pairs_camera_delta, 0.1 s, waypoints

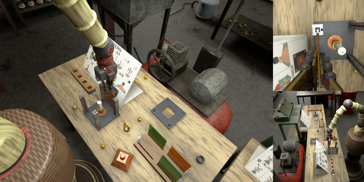R -143 0 864, -6 61 79, -75 50 -44, 2. Camera 863, 6 -61 -79

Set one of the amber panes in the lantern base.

position x=+0 y=+12 z=+14 rotation rx=+0.2 ry=-0.1 rz=+0.4 grip=-2
